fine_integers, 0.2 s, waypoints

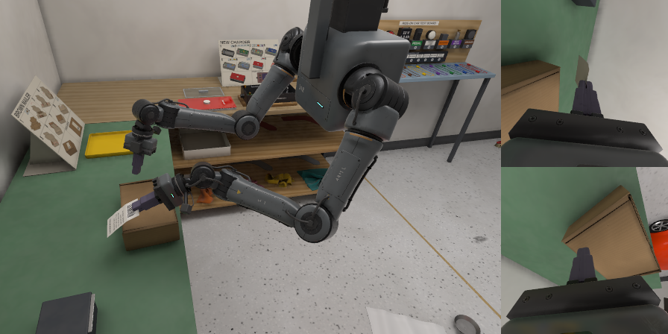R 648 -126 962, 27 17 -95, -88 45 -17, 0. L 647 100 987, 93 2 -38, 38 1 93, 0. Base. Camera 578 874 1632, -27 -78 -56, -95 29 5
64771,-12636,96233,-14996,23804,-3,0,64689,10037,98709,14734,15094,10165,36,0,0,0

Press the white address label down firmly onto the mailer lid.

65764,-14510,96733,-16794,22778,-263,19,63222,5257,98709,14879,14821,9966,0,-6,-9,1
